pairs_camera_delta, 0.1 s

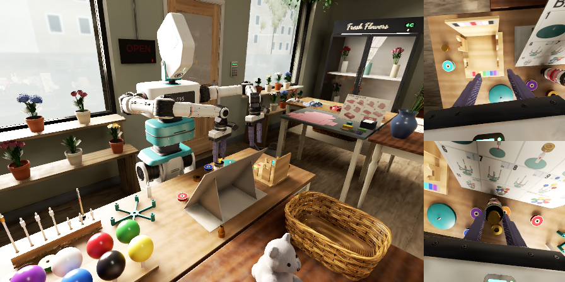R 38 93 1227, -3 92 39, -68 27 -68, 44. L 257 8 1346, 8 96 29, -67 26 -69, 68. Base. Camera 733, 3 -92 -38

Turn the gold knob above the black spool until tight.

R: position x=+0 y=+1 z=+0 rotation rx=+0.9 ry=-26.3 rz=-10.9 | L: position x=+0 y=+0 z=+0 | base forward=+0 left=+0 turn_left=+0.0
